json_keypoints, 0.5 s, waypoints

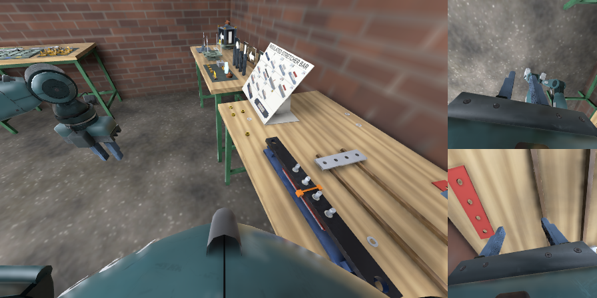R 303 -623 98, 0 1 -100, -21 98 1, 76. L 400 330 127, 1 0 -100, 5 -100 0, 30. Base. Head 0 46. Camera 110 0 454, 70 0 -72, 0 -100 0
{"right": {"points": [303.3, -624.2, 217.5, 312.9, -670.0, 97.1, 293.2, -576.5, 97.9]}, "left": {"points": [398.9, 329.7, 247.4, 401.0, 304.5, 127.4, 398.2, 354.8, 127.4]}, "base": [0.0, 0.0, 0.000], "head": [0.002, 0.801]}

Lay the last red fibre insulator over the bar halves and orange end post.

{"right": {"points": [293.8, -743.6, 204.0, 302.5, -791.0, 84.2, 284.8, -697.1, 83.9]}, "left": {"points": [398.9, 329.6, 247.3, 401.0, 304.5, 127.3, 398.2, 354.8, 127.3]}, "base": [0.2, 0.0, 0.000]}
